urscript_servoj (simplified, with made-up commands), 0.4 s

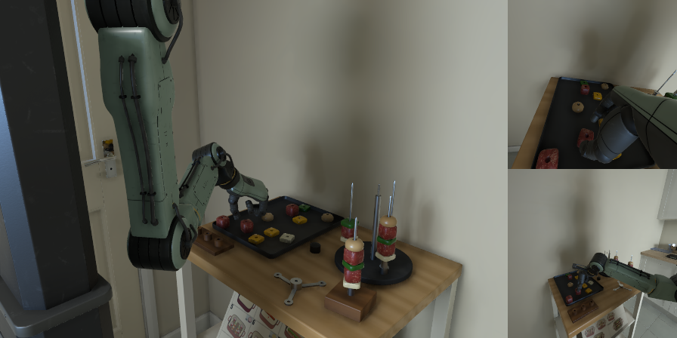R joints -37 -4 110 -26 -74 70, 513 236 64, 15 29 -94, 89 -46 0, 27, tips 19 24 149, 20 88 150, 8 53 90, -13 48 80. Torso joints 791. Base. Camera -253 -614 584, 65 69 -32, 73 -69 -1
servoj([-0.6387, -0.0682, 1.9173, -0.4583, -1.2879, 1.2302])
rq_move(195)
set_thumb([0.019, 0.024, 0.149])
set_index([0.020, 0.088, 0.150])
set_middle([0.008, 0.053, 0.090])
set_ring([-0.013, 0.048, 0.080])
set_torso([0.791])
set_base([0.000, 0.000, 0.0000])

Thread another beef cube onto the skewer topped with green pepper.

servoj([-0.6384, -0.0717, 1.9091, -0.4577, -1.2727, 1.2392])
set_index([0.019, 0.089, 0.150])
set_base([0.000, 0.000, 0.0003])
